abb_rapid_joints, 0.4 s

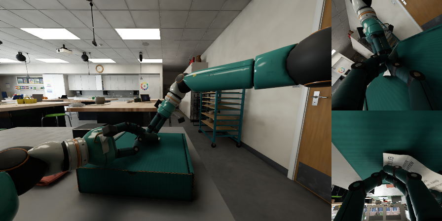R joints 95 33 -68 58 -73 63 41, 615 38 92, 3 57 -82, -100 5 0, 0, tips 0 -6 145, 12 1 144, -12 3 146. L joints 21 -9 8 117 -127 56 165, 533 59 118, 75 -66 -5, -44 -45 -78, 0, tips 0 5 144, 12 -4 146, -12 -5 145. Torso joints 442. Base. Head -3 8. Camera 196 -5 241, 99 -5 -14, -5 -100 0
T_ROB_R: MoveAbsJ [94.5,32.8,-68.0,58.4,-72.8,63.0,40.6], vmax, fine, tool0;
T_ROB_R: g_MoveTo 0.0;
T_ROB_R: Set_thumb [0.0,-6.5,144.8];
T_ROB_R: Set_index [11.5,0.9,144.4];
T_ROB_R: Set_middle [-11.5,2.9,145.8];
T_ROB_L: MoveAbsJ [21.5,-9.5,8.3,116.6,-126.7,55.5,165.0], vmax, fine, tool0;
T_ROB_L: g_MoveTo 0.0;
T_ROB_L: Set_thumb [0.0,5.5,143.9];
T_ROB_L: Set_index [11.5,-4.3,146.4];
T_ROB_L: Set_middle [-11.5,-4.9,145.2];
Set_torso [441.9];
Set_base [0.0,0.0,0.0];
Set_head [-3.0,8.0];

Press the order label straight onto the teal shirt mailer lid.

T_ROB_R: MoveAbsJ [94.1,32.5,-68.2,58.0,-73.0,62.8,40.3], vmax, fine, tool0;
T_ROB_R: Set_thumb [0.0,-4.7,144.6];
T_ROB_R: Set_index [11.5,2.2,145.2];
T_ROB_R: Set_middle [-11.5,2.2,145.2];
T_ROB_L: MoveAbsJ [21.6,-9.4,8.3,116.7,-126.6,55.5,165.0], vmax, fine, tool0;
T_ROB_L: g_MoveTo 0.1;
T_ROB_L: Set_thumb [0.0,-4.5,138.9];
T_ROB_L: Set_index [11.5,2.7,142.8];
T_ROB_L: Set_middle [-11.5,1.8,141.8];
Set_base [0.1,0.1,0.0];
